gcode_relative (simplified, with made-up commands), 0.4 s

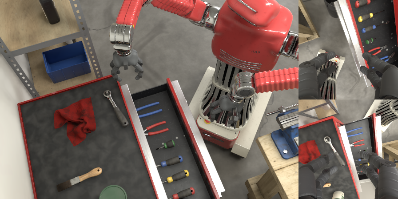R 565 -355 532, 6 2 -100, -52 85 -1, 58, tips 18 -39 147, 18 35 147, -18 35 147, -18 -35 147. L 503 37 369, 19 -17 -97, 38 -89 23, 60, tips 18 39 147, 18 -37 147, -18 -37 147, -18 37 147. Camera 1172 107 1755, -39 -24 -89, -45 89 -5

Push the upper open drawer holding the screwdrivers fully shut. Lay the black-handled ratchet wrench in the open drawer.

T1 G91 G1 X36.1 Y-8.7 Z-28.9 A0.2 B-1.0 C9.7 S31.9
T1 M100 (thumb) 0.0 11.5 -2.0
T1 M100 (index) 0.0 -15.4 -3.9
T1 M100 (middle) 0.0 -15.4 -3.9
T1 M100 (ring) 0.0 15.4 -3.9
T2 G91 G1 X-11.7 Y-10.0 Z-56.3 A-3.9 B-2.3 C7.4 S54.9
T2 M100 (thumb) 0.0 -0.9 -0.1
T2 M100 (index) 0.0 -0.3 -0.3
T2 M100 (middle) 0.0 -0.3 -0.3
T2 M100 (ring) 0.0 0.3 -0.3
